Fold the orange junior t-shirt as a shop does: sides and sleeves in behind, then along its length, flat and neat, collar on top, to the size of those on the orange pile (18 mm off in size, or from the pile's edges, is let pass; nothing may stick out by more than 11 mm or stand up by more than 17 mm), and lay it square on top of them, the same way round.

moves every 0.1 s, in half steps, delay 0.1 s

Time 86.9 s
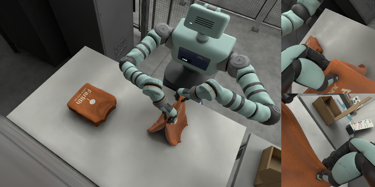C558 R538705344497599483585494448001t512525605i518540605m504540606e488695419 L555705370497600494585499448002t515467603i519452606m508453605e642683341

R496464505494500498500 L496464505498500499500
R496464505494500498500 L496464505
R496466505492500500500 L496464507498500499500
R496466507492498500500 L496466507
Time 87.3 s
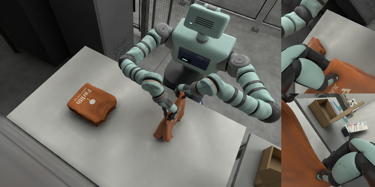C558 R537698344498598479585491449002t512525605i518540605m504540606e487691420 L554698371497600492585498448002t515467603i519452606m508453605e640678342

R494466507494498498500 L494466507498500499500
R494468507494500498500 L494468507
R493470508494500498500 L494470507499500498500
R493472508494498498500 L493470508
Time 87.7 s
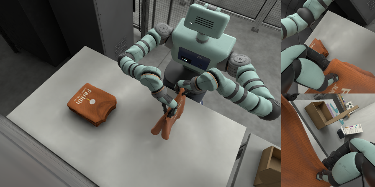C558 R536691345499597474586488450001t512526605i518540605m504540607e486689421 L553691372498600491585497448002t515467603i519452606m508453605e637674343

R494472507494498498500 L493472508498500499500
R494474507494500498500 L494474507496500499500
R494476507494500498500i495474483 L496476507
R494478507 L496478507
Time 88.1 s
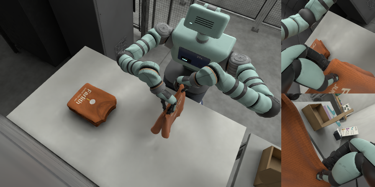C558 R534686346500596471586485451001t512526605i518540605m504540607e485687422 L551686372500599490585495448002t515467603i519452606m508453605e634669344

R496486505 L496486505
hold
hold
hold
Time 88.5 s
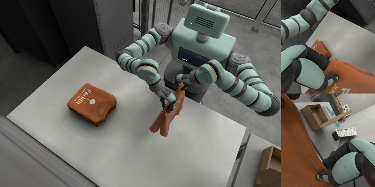C558 R534684346501595470586484451001t512526605i518540605m504540607e485686422 L551684373500599490585495448002t515467603i519452606m508453605e633668344

hold
hold
hold
hold
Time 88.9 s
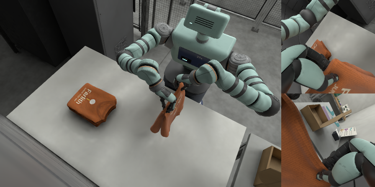C558 R534684346501595470586484451001t512526605i518540605m504540607e485686422 L551684373500599490585495448002t515467603i519452606m508453605e633668344

hold
hold
hold
hold
